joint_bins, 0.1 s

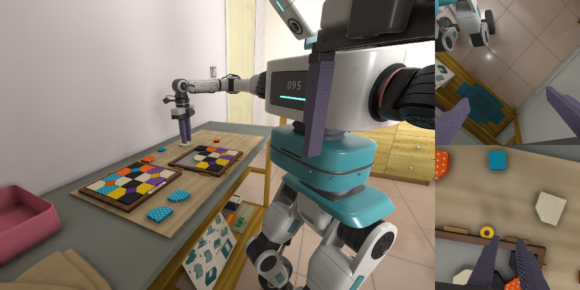R joints 108 95 -106 109 -91 94 62, 334 -501 876, -2 -1 -100, -74 -67 2, 29. L joints 123 67 -84 118 120 -114 58, 321 300 1081, 0 0 -100, 0 100 0, 128. Torso joints 305. Base. Camera 534 411 1180, -35 -87 -34, -92 38 -4

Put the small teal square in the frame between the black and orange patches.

125 109 125 105 127 128 117 57 127 129 128 129 127 129 128 255 129 128 128 128
